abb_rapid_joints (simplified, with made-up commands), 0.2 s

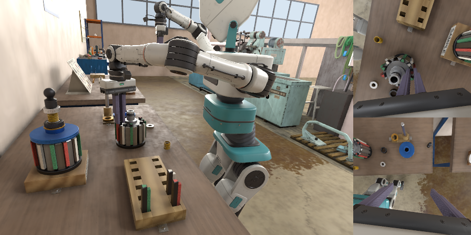R joints -8 126 36 96 -49 107 -153, 350 -368 349, 0 0 -100, 0 -100 0, 128. L joints 105 18 -103 73 -74 87 -1, 538 94 118, 0 0 -100, 81 59 0, 12. Torso joints 341. Base. Camera 446 897 419, -16 -93 -33, -99 15 6
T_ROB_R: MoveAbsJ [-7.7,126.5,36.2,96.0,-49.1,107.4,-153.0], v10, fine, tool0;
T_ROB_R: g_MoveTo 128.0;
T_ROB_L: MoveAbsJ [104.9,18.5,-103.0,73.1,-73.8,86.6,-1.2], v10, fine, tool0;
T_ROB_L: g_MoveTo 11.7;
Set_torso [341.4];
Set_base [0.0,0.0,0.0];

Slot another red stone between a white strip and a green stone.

T_ROB_L: MoveAbsJ [104.5,18.6,-103.1,73.3,-74.1,86.0,-1.1], v30, fine, tool0;
T_ROB_L: g_MoveTo 6.8;
Set_base [-0.1,0.0,0.0];
